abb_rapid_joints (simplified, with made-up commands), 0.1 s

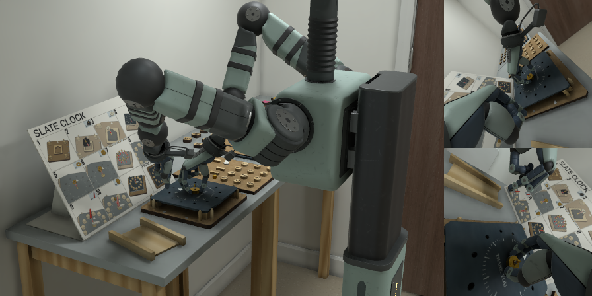R joints 129 0 33 129 19 32 -10, 404 -23 50, 0 0 -100, 87 49 -1, 20, tips 12 23 104, 21 53 105, 6 57 105, -9 36 47. L joints 131 44 38 129 20 -2 -77, 407 111 110, 1 0 -100, -42 91 0, 0, tips 18 -37 67, 14 -41 105, 5 -36 62, -8 -34 55. Torso joints 717. Base. Camera -424 1337 741, 45 -83 -34, -88 -48 0
T_ROB_R: MoveAbsJ [129.2,-0.4,33.4,129.5,19.2,32.1,-10.1], v10, fine, tool0;
T_ROB_R: g_MoveTo 19.5;
T_ROB_R: Set_thumb [11.8,23.1,104.1];
T_ROB_R: Set_index [20.7,53.0,104.8];
T_ROB_R: Set_middle [5.8,57.4,104.8];
T_ROB_R: Set_ring [-8.8,36.4,46.9];
T_ROB_L: MoveAbsJ [131.3,44.2,37.6,128.8,20.0,-2.0,-77.1], v10, fine, tool0;
T_ROB_L: g_MoveTo 0.0;
T_ROB_L: Set_thumb [18.0,-37.4,67.4];
T_ROB_L: Set_index [14.5,-40.5,104.6];
T_ROB_L: Set_middle [4.7,-36.2,62.5];
T_ROB_L: Set_ring [-8.1,-33.9,55.2];
Set_torso [716.8];
Set_base [0.0,0.0,0.0];

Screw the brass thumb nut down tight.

T_ROB_R: MoveAbsJ [129.1,-0.5,33.3,129.3,19.5,32.1,-9.8], v20, fine, tool0;
T_ROB_R: g_MoveTo 21.9;
T_ROB_R: Set_thumb [10.9,21.9,104.1];
T_ROB_R: Set_index [19.7,54.6,104.8];
T_ROB_R: Set_middle [5.4,59.8,104.8];
T_ROB_L: Set_thumb [18.0,-37.3,67.3];
T_ROB_L: Set_index [14.4,-40.4,105.3];
T_ROB_L: Set_middle [4.7,-36.2,62.4];
T_ROB_L: Set_ring [-8.2,-33.5,55.6];
Set_base [-0.1,0.0,0.0];
